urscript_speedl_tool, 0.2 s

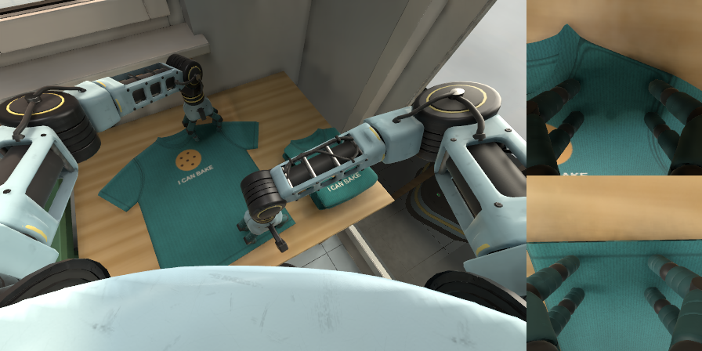R 0 556 140, 0 100 0, -86 0 -51, 63, tips 19 -40 131, 19 39 131, -19 39 131, -19 -39 131. L -200 557 479, 0 100 0, 86 0 51, 64, tips 19 40 131, 19 -40 131, -19 -40 131, -19 40 131. Base. Camera 578, 0 88 47, 100 0 0

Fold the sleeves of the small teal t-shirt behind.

speedl(in_tool([-0.001, 0.002, 0.011, 0.00, 0.00, 0.00]), a=5) # right
rq_move(111) # right
set_thumb([0.000, 0.000, 0.000]) # right
set_index([0.000, 0.000, 0.000]) # right
set_middle([0.000, 0.000, 0.000]) # right
set_ring([0.000, 0.000, 0.000]) # right
speedl(in_tool([-0.001, 0.003, 0.015, 0.00, 0.00, 0.00]), a=5) # left
rq_move(109) # left
set_thumb([0.000, 0.000, 0.000]) # left
set_index([0.000, 0.000, 0.000]) # left
set_middle([0.000, 0.000, 0.000]) # left
set_ring([0.000, 0.000, 0.000]) # left
set_base([0.000, 0.000, 0.00])
